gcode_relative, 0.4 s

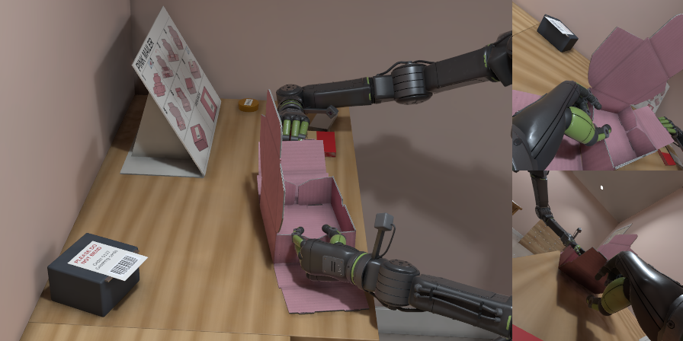R 529 -244 50, 13 77 -63, -2 64 77, 19, tips 15 23 124, 15 71 126, 6 43 75, -10 40 66, -21 39 59. L 538 88 65, 6 -98 -17, -100 -6 2, 20, tips 19 -21 124, 18 -69 125, 6 -43 73, -10 -41 65, -21 -39 59. Base. Camera 748 1318 872, -7 -87 -48, -100 7 3

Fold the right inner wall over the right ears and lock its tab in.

T1 G91 G1 X1.3 Y0.6 Z-0.9 A0.0 B0.0 C0.0 S19.4
T2 G91 G1 X0.0 Y0.0 Z0.0 A0.0 B0.0 C0.0 S26.9
